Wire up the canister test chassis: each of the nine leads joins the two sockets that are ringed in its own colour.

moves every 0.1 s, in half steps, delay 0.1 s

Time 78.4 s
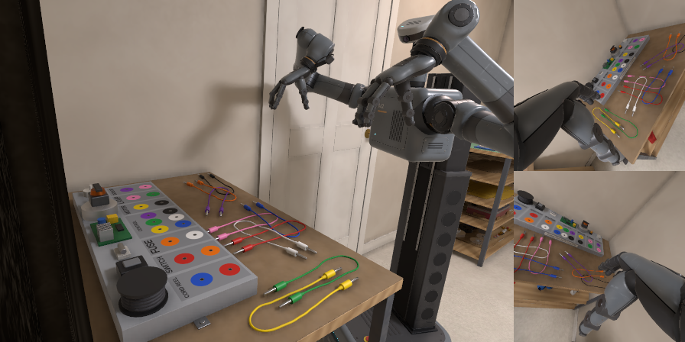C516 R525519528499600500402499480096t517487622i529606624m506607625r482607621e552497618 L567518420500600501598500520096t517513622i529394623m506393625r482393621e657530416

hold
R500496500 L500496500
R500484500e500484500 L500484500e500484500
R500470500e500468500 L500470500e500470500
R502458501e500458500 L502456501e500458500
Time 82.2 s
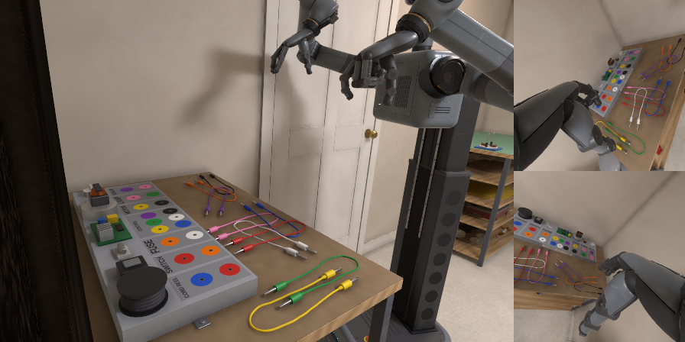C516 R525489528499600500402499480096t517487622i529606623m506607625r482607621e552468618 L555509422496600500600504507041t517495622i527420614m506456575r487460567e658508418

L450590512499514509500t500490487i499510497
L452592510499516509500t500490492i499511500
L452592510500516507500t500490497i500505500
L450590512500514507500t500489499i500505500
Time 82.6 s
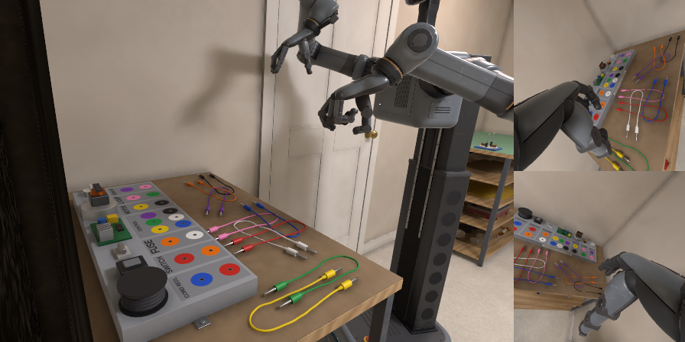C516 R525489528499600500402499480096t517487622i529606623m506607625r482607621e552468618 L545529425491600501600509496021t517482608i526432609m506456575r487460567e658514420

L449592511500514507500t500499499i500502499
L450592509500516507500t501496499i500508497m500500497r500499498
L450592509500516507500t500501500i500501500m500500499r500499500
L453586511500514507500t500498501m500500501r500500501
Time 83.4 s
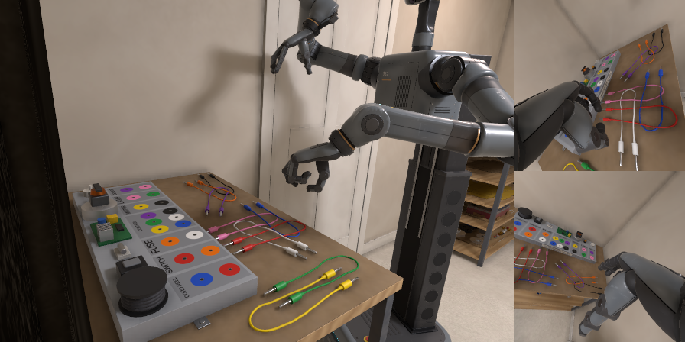C516 R525489528499600500402499480096t517487622i529606623m506607625r482607621e552468618 L526563430483599504596517477009t517473608i525437609m506456575r487460567e646527424

L502498501502500501500i500497501m500500501
Lm500500502r500500501
Lt500501501m500500501
R500502500
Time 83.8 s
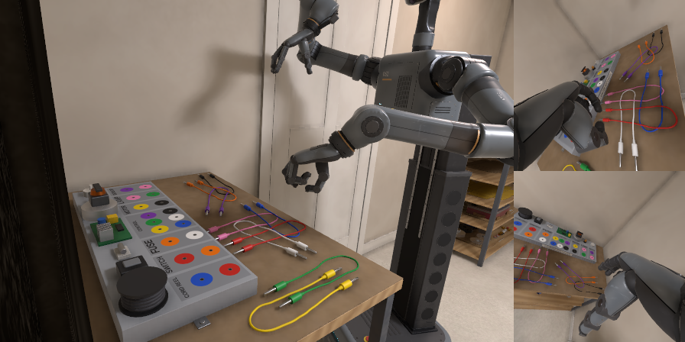C516 R525489528499600500402499480096t517487622i529606623m506607625r482607621e552468618 L526563430483598504596518477008t517471607i525437609m506456575r487460566e646528424

R502506492495500497500
R510512480486500492500
R519520465477500484500
R526528450466502475500e491536499
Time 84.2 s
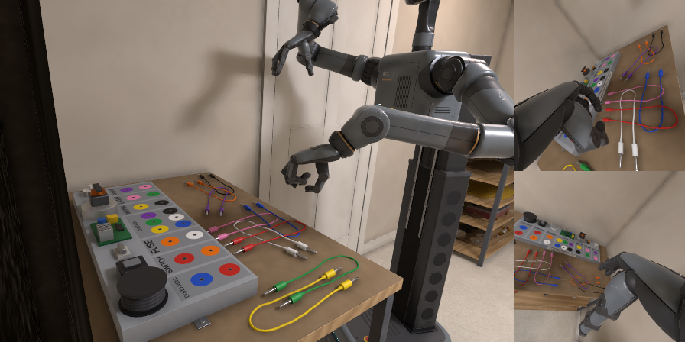C516 R526491525502600496402501480096t517487622i529606623m506607625r482607621e552469618 L526563430483598504596518477008t517471607i525436609m506456575r487460567e646528424

R533530438457504467500e492542502
R544528428446508458500e493552500
R552520424439514446500e494566501
R557506422433518433500e497580501 Le500504500
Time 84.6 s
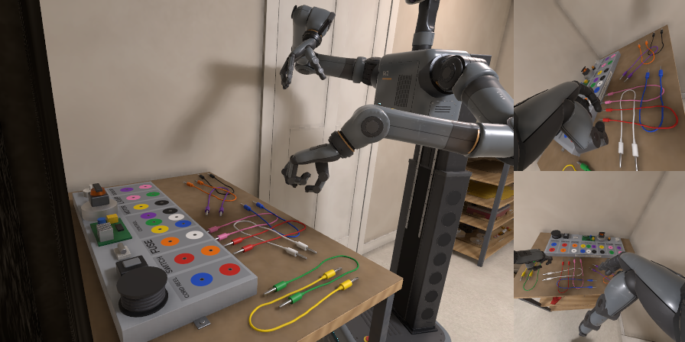C516 R535497509528588460404521480096t517487622i529606623m506607625r482607621e550478618 L526563430483598504596518477008t517471607i525436609m506456575r487460567e646527425

R556486424430524419500e501590503
R544466433427530406500e508592502
R524448446423534392500e517604506
R497434467424538380500e527610510
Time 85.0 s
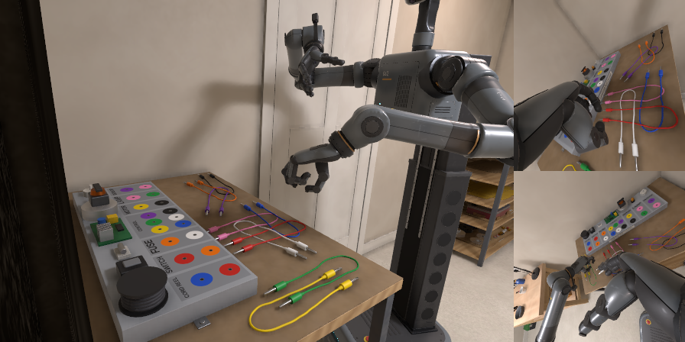C516 R546491492552528420427563474096t517487622i529606623m506607625r482607621e550496618 L526563430483598504596518477008t517471607i525436609m506456575r487460567e646528425

R462430493425540369500e536610510
R426436520425540362500e548610510
R392454549423540354500e559610511
R366486577424538352500 L500500500
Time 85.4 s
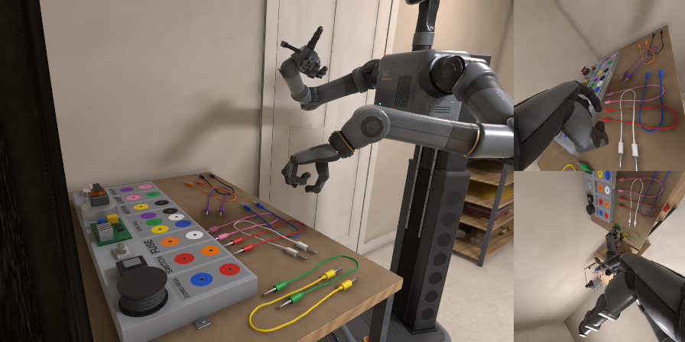C516 R535474492510444418490581443096t517487622i529606623m506607625r482607621e557518619 L526563430483598504596518477008t517471607i525436609m506456575r487460567e646528425

R350526603422538351500
R348566620419538356500
R361604635417538364500
R380636642418540374500e593576501
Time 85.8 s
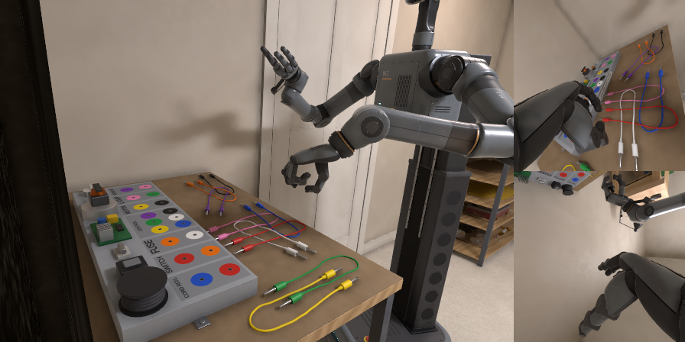C516 R501482516424444466528519406096t517487622i529606623m506607625r482607621e572538622 L526563430483598504596518477008t517471607i525436609m506456575r487460567e646527425

R405660643420542382500e591562504
R435672641424544395500e588552502
R464672631430544408500e584542500
R489664618436546421500e578532499
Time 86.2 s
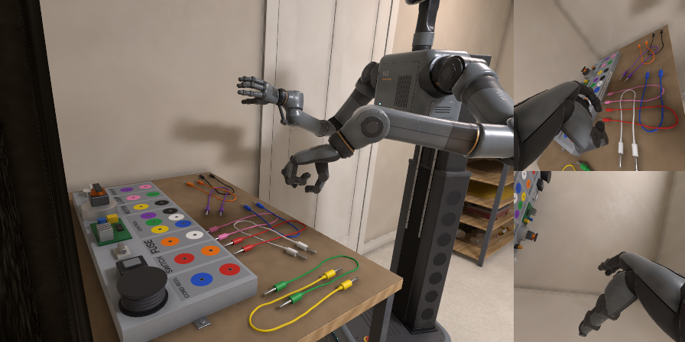C516 R483519548401514508486454412096t517487622i529606623m506607625r482607621e591551622 L526563430483598504596518477008t517471607i525436609m506456575r487460567e646528425

R506650600446544431500e569524498
R517628583456538445500e558518498
R523602566465532457500e546512498
R522576549475526468500e533508499
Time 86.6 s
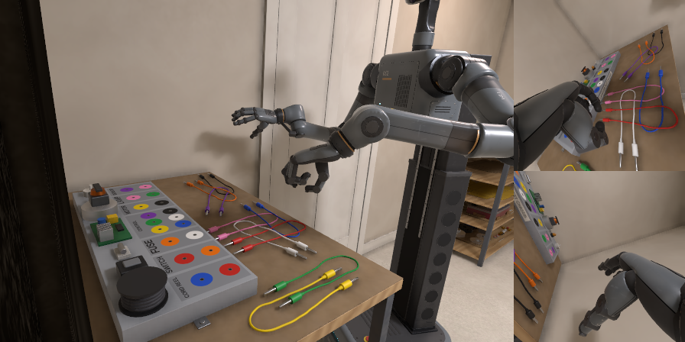C516 R485550569423561520440442445096t517487622i529606623m506607625r482607621e606557622 L526563430483598504596518477008t517471607i525436609m506456575r487460567e646527425

R517548529485518479500e520506498
R508522514
R502506504499504497500
hold
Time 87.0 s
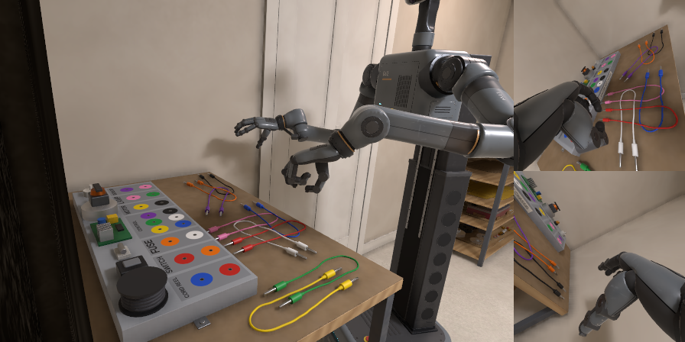C516 R489559574434572520428446457096t517487622i529606623m506607625r482607621e611558622 L526563430483598504596518477008t517471607i525436609m506456575r487460567e646528425

R500500500500500500500
hold
B503500500
B512500500
B525500500
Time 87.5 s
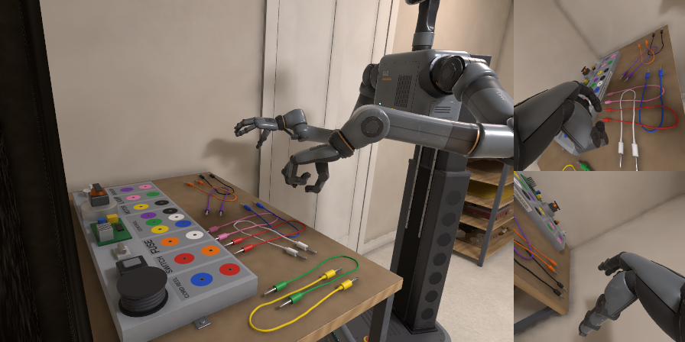C516 R489560574434572521427446458096t517487622i529606623m506607625r482607621e611558622 L526563430483598504596518477008t517471607i525436609m506456575r487460567e646528425

B538500500
B548500500
B556500500
B561500500
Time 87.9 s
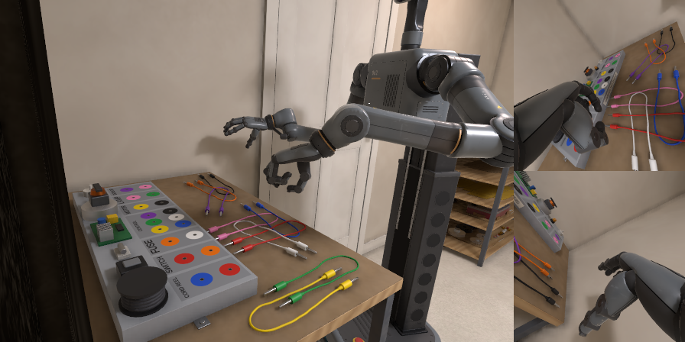C516 R474559571434572521428446458096t517487622i529606623m506607625r482607621e596558619 L511563427482598504596518477008t517471607i525436609m506456575r487460567e631528422

B564500499
B563500499
B559500500
B553500500
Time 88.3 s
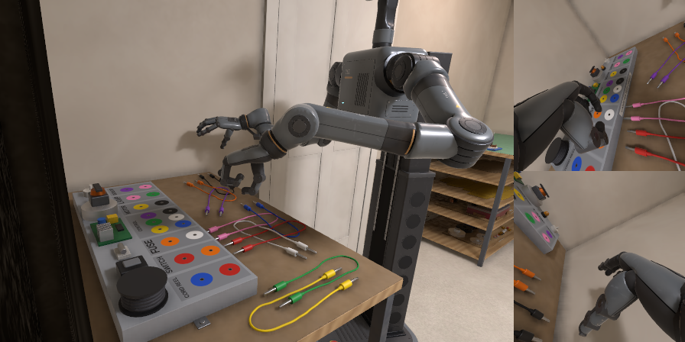C516 R448560566434572521427446458096t517487622i529606623m506607625r482607621e570558613 L485563422483598504596518477008t517471607i525436609m506456575r487460567e605528416

B544500500
B532500500
B519500500
B507500501
